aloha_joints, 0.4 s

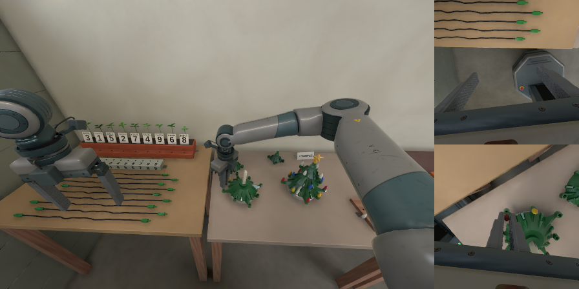R joints 99 26 -111 104 94 -72 32, 580 -97 834, 0 0 -100, 68 -73 0, 12. L joints 138 59 -124 134 112 -81 66, 416 302 1014, 0 0 -100, 0 -100 0, 128. Torso joints 631. Base. Camera 142 -9 1373, 81 -10 -58, -12 -99 0
[2.400, 1.034, -2.159, 2.334, 1.962, -1.420, 1.149, 1.00, 1.727, 0.456, -1.931, 1.812, 1.642, -1.255, 0.565, 0.09, 0.631, 0.000, 0.000, 0.000]

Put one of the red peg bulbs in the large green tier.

[2.401, 1.034, -2.159, 2.334, 1.962, -1.420, 1.150, 1.00, 1.687, 0.451, -1.945, 1.803, 1.601, -1.231, 0.573, 0.08, 0.631, 0.000, 0.000, 0.000]
